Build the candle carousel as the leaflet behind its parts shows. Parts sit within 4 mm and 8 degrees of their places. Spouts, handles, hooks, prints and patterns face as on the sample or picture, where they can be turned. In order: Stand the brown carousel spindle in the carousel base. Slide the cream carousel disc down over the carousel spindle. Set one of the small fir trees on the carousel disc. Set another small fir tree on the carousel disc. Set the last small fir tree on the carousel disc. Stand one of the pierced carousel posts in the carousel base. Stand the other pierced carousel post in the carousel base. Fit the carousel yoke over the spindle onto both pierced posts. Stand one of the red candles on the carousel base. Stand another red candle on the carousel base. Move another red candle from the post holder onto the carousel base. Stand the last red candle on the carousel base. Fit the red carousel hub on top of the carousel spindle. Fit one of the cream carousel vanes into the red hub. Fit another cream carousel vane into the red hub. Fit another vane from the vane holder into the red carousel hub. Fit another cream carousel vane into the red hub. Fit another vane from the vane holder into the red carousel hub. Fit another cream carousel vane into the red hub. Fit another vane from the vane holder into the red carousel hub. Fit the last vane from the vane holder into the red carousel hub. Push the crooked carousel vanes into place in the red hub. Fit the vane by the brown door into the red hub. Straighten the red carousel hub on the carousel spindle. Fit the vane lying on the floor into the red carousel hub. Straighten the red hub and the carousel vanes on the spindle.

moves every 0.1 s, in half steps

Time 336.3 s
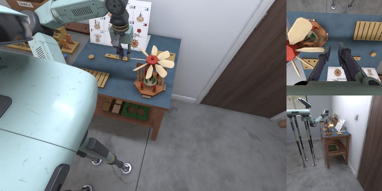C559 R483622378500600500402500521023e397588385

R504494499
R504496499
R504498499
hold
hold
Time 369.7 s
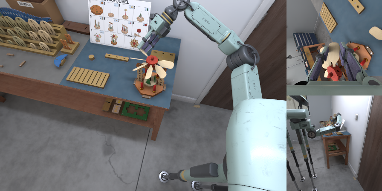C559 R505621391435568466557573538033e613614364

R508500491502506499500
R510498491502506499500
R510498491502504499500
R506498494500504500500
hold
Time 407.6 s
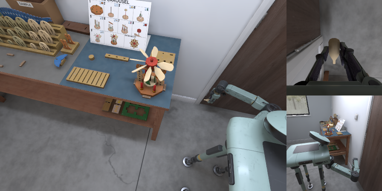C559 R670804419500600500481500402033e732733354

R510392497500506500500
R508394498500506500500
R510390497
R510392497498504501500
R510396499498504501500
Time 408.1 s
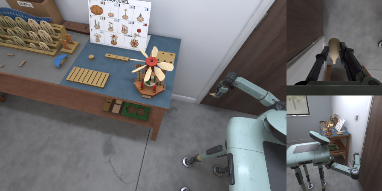C559 R673775418500600500477500403033e734718351

R508408499498504501500
R508420498
R506440498
R504464499
R502484499e497482497
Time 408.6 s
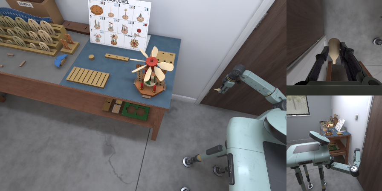C559 R674757418500600500475500403033e733708350

R500494500
hold
hold
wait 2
R500498500
R500492500e500490500
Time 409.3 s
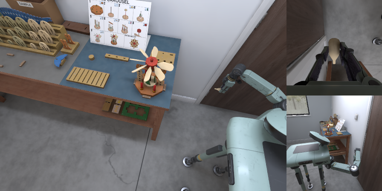C559 R674756418500600500475500403033e733707350

R500482500e500482500
R500476500e500476500
R500472500e500472500
R500464500e500464500
R500458500e500458500
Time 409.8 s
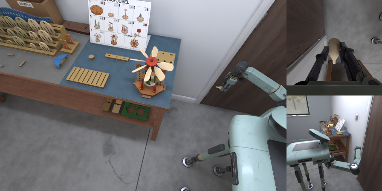C559 R674748418500600500475500403033e733700349

R500454500e500454500
R500448500e500452500
R500446500e500450500
R500448500e500450500
R500452500e500452500
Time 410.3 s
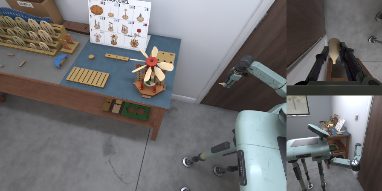C559 R674734418500600500475500403033e733687349

R500454500e500454500
R500458500e500458500
R500462500e500460500
R500458500e500458500
R500460500e500458500
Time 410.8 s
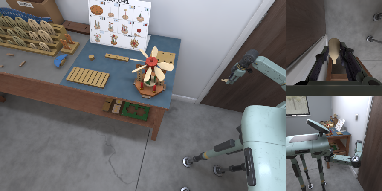C559 R674723418500600500475500403033e733675349

R500460500e500460500
R500462500e500460500
R500460500e500460500
R500460500e500460500
R500460500e500460500
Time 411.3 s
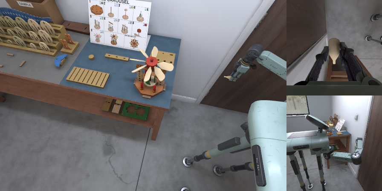C559 R674713418500600500475500403033e733665349

R500460500e500460500
R500460500e500460500
R500460500e500460500
R500460500e500460500
R500458500e500460500
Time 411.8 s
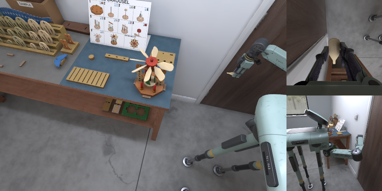C559 R674702418500600500475500403033e733654349

R500460500e500460500
R500460500e500458500
R500460500e500458500
R500460500e500460500
R500460500e500462500
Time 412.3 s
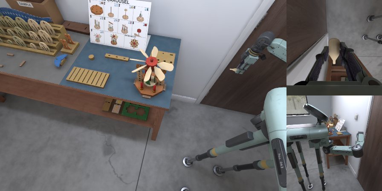C559 R674691418500600500475500403033e732643349

R500462500e500462500
R500462500e500460500
R500460500e500460500
R500460500e500460500
R500458500e500460500
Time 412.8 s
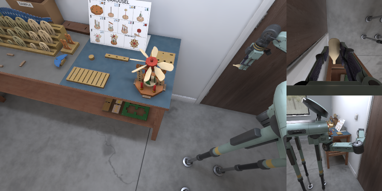C559 R674681418500600500475500403033e732633349

R500460500e500462500
R500464500e500464500
R500464500e500464500
R500464500e500462500
R500462500e500462500
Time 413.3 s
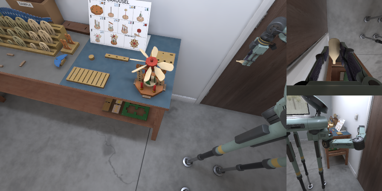C559 R674671418500600500475500403033e732623349

R500464500e502462499
R500458500e500458500
R500458500e500458500
R500458500e500460500
R500466500e502464499
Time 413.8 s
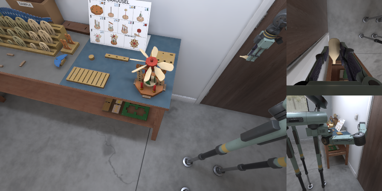C559 R674660418500600500475500403033e733613350

R500472500e502464499
R500480500e502474499
R500484500e500482500
hold
hold
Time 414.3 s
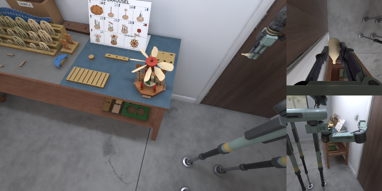C559 R674656418500600500475500403033e733606350

hold
hold
B499501500
B498503500
B495508500
B491513500
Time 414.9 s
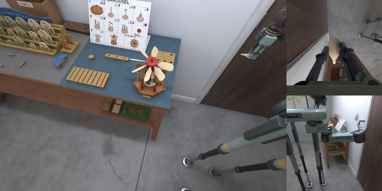C559 R672656417500600500475499403033e731607349

B487518500
B483523500
B480528500
B478531501
B475535501
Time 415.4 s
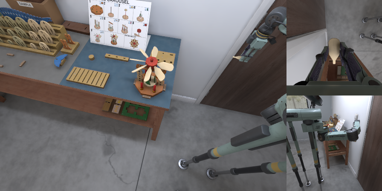C559 R656656411500600500476500403033e717607343

B473538500
B471541500
B470542501
B469543501
B468544500
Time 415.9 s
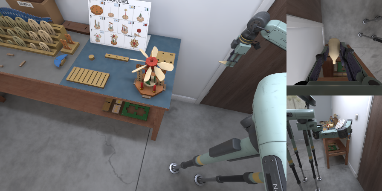C559 R631656401500600500476500403033e692607334

B469544500
B469543500
B470543501
B471541501
B472539500
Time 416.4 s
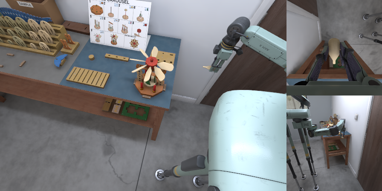C559 R605656390500600500476500403033e666606324

B474535500
B477532500
B481528501
B483524500
B486519500
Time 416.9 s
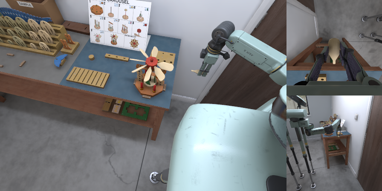C559 R588656384500600500476500403033e648606316

B490514500
B494509500
hold
hold
hold
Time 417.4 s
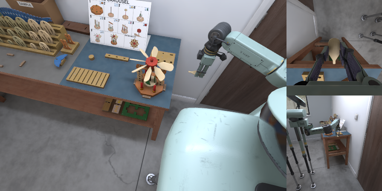C559 R584656382500600500476500403033e643606314

R490502503
R478504505
R461506508
R445508513
R432510518
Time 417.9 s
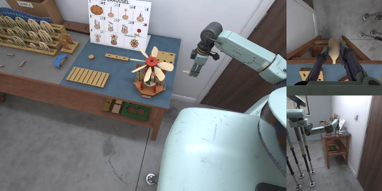C559 R575658384500600499476499403033e640606320

R426510519
R424512518
R432514518
R438516516e464508543
R447514513e469510535
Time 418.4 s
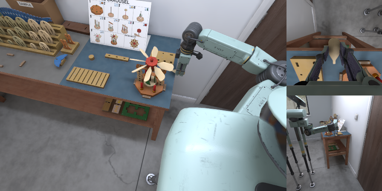C559 R557661389500600499476499403033e629606333

R461512508
R475510506
R487506504
R494502502
hold
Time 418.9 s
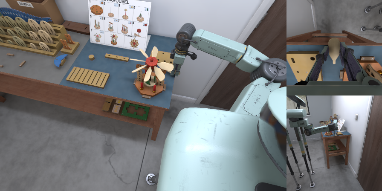C559 R552663390500600500476500403033e625607337

hold
hold
R500506500
R502512499
R502514499
R502514499500500500513
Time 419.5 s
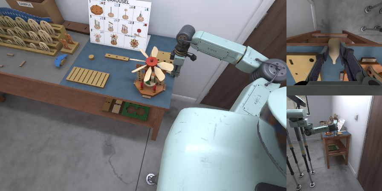C559 R552665390500600500476500403033e625608337

hold
hold
hold
hold
hold
R504500501502500506500
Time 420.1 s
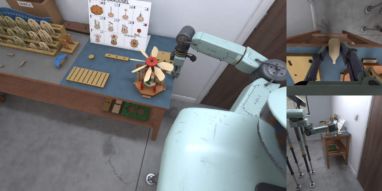C559 R552666390500600500476500403046e626608337

R508498499504500513500
R514500498506500525500
R515502495507500534500
R515504495510500537500
R513504496510500537500
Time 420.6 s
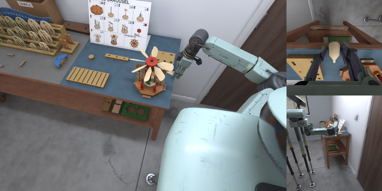C559 R556666389477597506476500403046e637617327

R510504499507500529500
R506504500505500522482
R502504499504500513500
hold
hold
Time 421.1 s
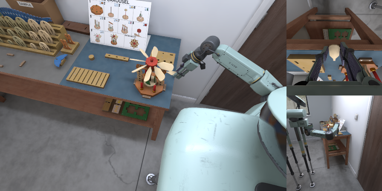C559 R557667389461591510476500403033e643627319

hold
hold
R500500500500500500494
R500492500
R500480500
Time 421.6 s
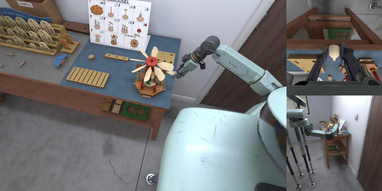C559 R557667389461591510476500403032e643627319

R497462499500498500500e500488506
R492442496504494499500e494478508
R490438495511488496500
R489444493522482495500
R489452493526476496500
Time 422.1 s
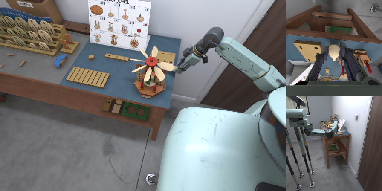C559 R555653388462591515484509402032e642621319

R490458495528474497500
R488458495529474499500
R488458495529474499500
R490458495527474500500
R489460493528474502500
